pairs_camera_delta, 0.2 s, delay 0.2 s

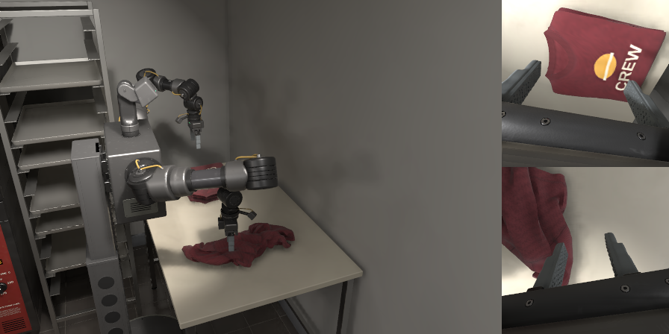R -78 294 1566, -1 91 42, 14 42 -90, 50. L -284 -128 2089, 0 90 43, -35 -40 85, 110. Base. Camera 1079, 1 -90 -43

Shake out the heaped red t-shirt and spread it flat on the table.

R: position x=-44 y=-15 z=+66 rotation rx=-0.1 ry=-2.5 rz=-1.2 | L: position x=+0 y=+0 z=+0 | base forward=+0 left=+0 turn_left=+0.0
